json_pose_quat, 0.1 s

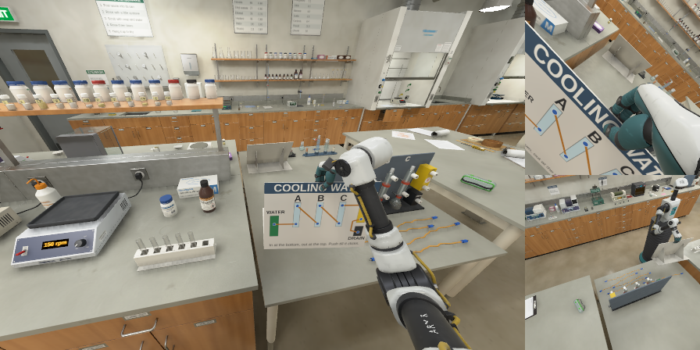R 518 -380 449, 13 0 -99, 99 3 13, 0, tips 17 44 123, 22 58 124, 4 53 125, -12 51 121, -28 56 108. Base. Head -16 30. Camera 80 -31 806, 83 -24 -51, -28 -96 0
{"arm": {"position": [0.518, -0.380, 0.449], "rotation": [0.044, 0.696, 0.715, 0.046], "gripper": 0.000, "thumb": [0.017, 0.044, 0.123], "index": [0.022, 0.058, 0.124], "middle": [0.004, 0.053, 0.125], "ring": [-0.012, 0.051, 0.121], "little": [-0.028, 0.056, 0.108]}, "base": [0.000, 0.000, 0.000], "head": [-0.280, 0.529]}

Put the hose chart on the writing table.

{"arm": {"position": [0.517, -0.379, 0.471], "rotation": [0.049, 0.696, 0.715, 0.049], "thumb": [0.017, 0.071, 0.109], "index": [0.020, 0.043, 0.117], "middle": [0.005, 0.042, 0.120], "ring": [-0.012, 0.049, 0.120]}}
